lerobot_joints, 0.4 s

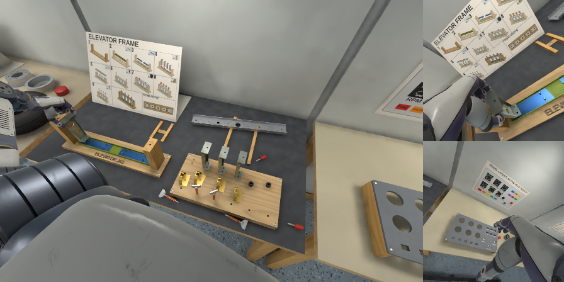R joints 117 89 -67 107 -86 102 -161, 392 -469 557, 0 0 -100, 100 0 0, 96, tips 15 -12 123, 21 106 124, 4 106 125, -13 107 122, -28 104 102. L joints -26 53 68 59 71 -75 -50, 227 814 164, 0 -1 -100, -96 -27 0, 27, tips 15 -17 124, 14 -75 125, 6 -45 63, -10 -43 56, -22 -42 51. Torso joints 855. Base. Camera 112 43 699, 51 34 -79, 56 -83 0
{"right_j1.pos": 117.4, "right_j2.pos": 89.0, "right_j3.pos": -67.4, "right_j4.pos": 107.1, "right_j5.pos": -86.3, "right_j6.pos": 102.5, "right_j7.pos": -161.5, "right_grip.pos": 100, "right_thumb_x.pos": 15.0, "right_thumb_y.pos": -12.0, "right_thumb_z.pos": 123.1, "right_index_x.pos": 21.1, "right_index_y.pos": 105.6, "right_index_z.pos": 124.2, "right_middle_x.pos": 4.0, "right_middle_y.pos": 106.3, "right_middle_z.pos": 125.3, "right_ring_x.pos": -12.5, "right_ring_y.pos": 106.7, "right_ring_z.pos": 121.6, "right_little_x.pos": -28.1, "right_little_y.pos": 104.4, "right_little_z.pos": 102.2, "left_j1.pos": -26.1, "left_j2.pos": 53.5, "left_j3.pos": 68.0, "left_j4.pos": 59.0, "left_j5.pos": 71.3, "left_j6.pos": -74.6, "left_j7.pos": -49.8, "left_grip.pos": 29, "left_thumb_x.pos": 15.1, "left_thumb_y.pos": -17.5, "left_thumb_z.pos": 124.3, "left_index_x.pos": 14.4, "left_index_y.pos": -75.2, "left_index_z.pos": 125.2, "left_middle_x.pos": 6.2, "left_middle_y.pos": -44.6, "left_middle_z.pos": 63.0, "left_ring_x.pos": -10.0, "left_ring_y.pos": -42.9, "left_ring_z.pos": 55.8, "left_little_x.pos": -22.0, "left_little_y.pos": -42.1, "left_little_z.pos": 50.9, "t1.pos": 854.8, "forward.pos": 0.0, "left.pos": 0.0, "turn_left.pos": 0.0}

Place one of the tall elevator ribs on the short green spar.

{"right_j1.pos": 117.4, "right_j2.pos": 89.0, "right_j3.pos": -67.4, "right_j4.pos": 107.1, "right_j5.pos": -86.3, "right_j6.pos": 102.5, "right_j7.pos": -161.4, "right_grip.pos": 100, "right_thumb_x.pos": 14.9, "right_thumb_y.pos": -12.0, "right_thumb_z.pos": 123.1, "right_index_x.pos": 21.1, "right_index_y.pos": 105.6, "right_index_z.pos": 124.2, "right_middle_x.pos": 3.9, "right_middle_y.pos": 106.3, "right_middle_z.pos": 125.3, "right_ring_x.pos": -12.6, "right_ring_y.pos": 106.7, "right_ring_z.pos": 121.6, "right_little_x.pos": -28.1, "right_little_y.pos": 104.3, "right_little_z.pos": 102.2, "left_j1.pos": -25.7, "left_j2.pos": 54.0, "left_j3.pos": 67.7, "left_j4.pos": 57.6, "left_j5.pos": 71.2, "left_j6.pos": -74.0, "left_j7.pos": -50.7, "left_grip.pos": 13, "left_thumb_x.pos": 15.1, "left_thumb_y.pos": -35.5, "left_thumb_z.pos": 121.3, "left_index_x.pos": 16.6, "left_index_y.pos": -57.6, "left_index_z.pos": 121.4, "left_middle_x.pos": 6.2, "left_middle_y.pos": -44.6, "left_middle_z.pos": 62.9, "left_ring_x.pos": -10.1, "left_ring_y.pos": -43.2, "left_ring_z.pos": 55.7, "left_little_x.pos": -21.6, "left_little_y.pos": -42.1, "left_little_z.pos": 50.8, "t1.pos": 854.8, "forward.pos": 0.0, "left.pos": 0.1, "turn_left.pos": 0.0}
